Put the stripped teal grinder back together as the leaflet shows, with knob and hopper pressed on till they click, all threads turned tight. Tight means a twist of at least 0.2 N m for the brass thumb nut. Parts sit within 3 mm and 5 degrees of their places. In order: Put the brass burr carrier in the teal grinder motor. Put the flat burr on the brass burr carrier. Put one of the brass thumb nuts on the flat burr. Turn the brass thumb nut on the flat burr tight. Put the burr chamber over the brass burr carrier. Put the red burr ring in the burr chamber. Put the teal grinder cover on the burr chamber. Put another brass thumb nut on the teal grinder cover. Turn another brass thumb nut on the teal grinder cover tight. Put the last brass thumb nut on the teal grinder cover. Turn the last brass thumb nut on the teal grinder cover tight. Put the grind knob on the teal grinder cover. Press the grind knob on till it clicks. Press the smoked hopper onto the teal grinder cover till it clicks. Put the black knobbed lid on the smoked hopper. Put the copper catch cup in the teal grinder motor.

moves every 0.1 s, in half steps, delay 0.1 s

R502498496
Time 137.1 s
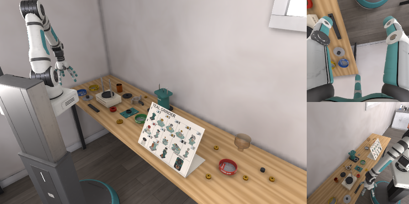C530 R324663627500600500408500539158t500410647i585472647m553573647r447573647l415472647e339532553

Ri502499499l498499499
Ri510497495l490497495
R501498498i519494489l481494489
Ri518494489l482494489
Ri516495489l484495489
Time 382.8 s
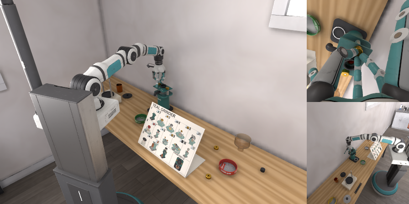C530 R504685646500600500595500531007t500488647i610464632m507509647r493509647l388463630e455599559

R501500498500396500500
R500498496502396501500
R500496496502394501500
R500498496500394500500
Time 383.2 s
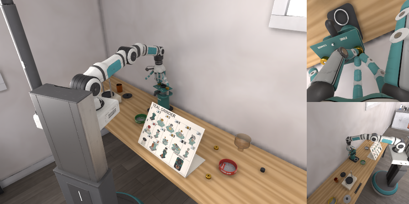C530 R504685646500600500554500584007t500489647i610464632m507509647r493509647l388463630e456600559

R500500496500396500500
R499508497500426500500
R500520496500478500500
R500522496500532500500
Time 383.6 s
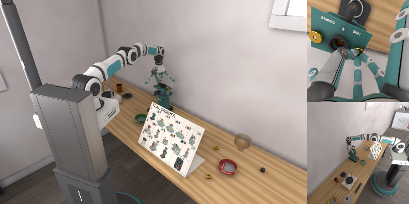C530 R504685646499600500486500599007t500489647i610464632m507509647r493509647l388463630e456601559

R498522495500576500500t500499500m499500500
R497522497500598500500
R497522497497606501500m498500500
R498522495499608502500
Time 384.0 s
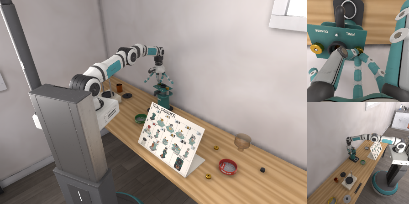C530 R505686646500600501530499595006t500489646i610464632m508508646r494509646l388463630e456601559

R498520495499608502500m497502501
R498520495499608502500r499500501
R496520494499608502500m497504501
R497520492499608502500t500498502
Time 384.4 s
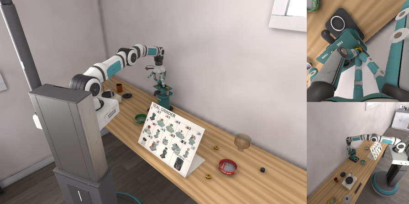C530 R505686647501600501593499538004t500490646i610464632m508505646r496510646l388463630e456602559

R495520491498606504500t500497502r496498501
R495512491498584504500r495498502
R495496491497544501500m497506502r494498502
R497488492497500501500t500492502m499509501r491501502
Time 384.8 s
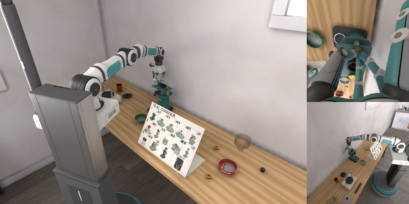C530 R505686647500600501596500474004t500490646i610464632m509506646r497510646l388463630e456601559

R499490493500468500500t500490501m502508500r492505501
R500492496502450501500t500491500m506507500r495508500
R498496495500444500500t500491499m507508500r496510499
R500498496500444500500r497507499
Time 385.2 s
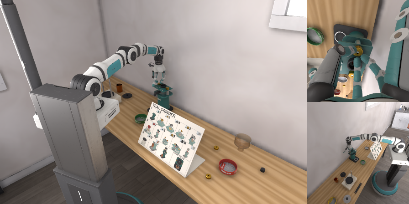C530 R504684646500600500600500494020t500480647i610464632m509514646r488513647l388463630e456599559

R499498497500444500500m503504500
R499498497500444500500
R500500496500444500500m501501500
R500498496500446500500
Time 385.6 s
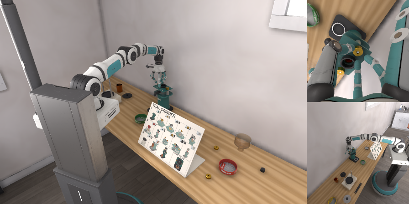C530 R504685646500600500594500535034t500475647i610464632m514520647r485520646l388463630e455600559

R500498496500446500500
R499498497500456500500
hold
hold
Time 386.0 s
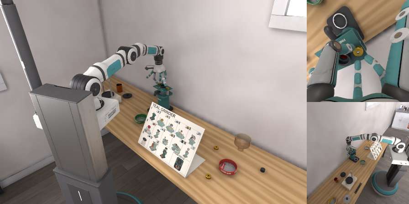C530 R504685646500600500572500569034t500475647i610464632m515521646r485520646l388463630e456600559

R500496496502500501500
hold
R500498496500500500500
hold
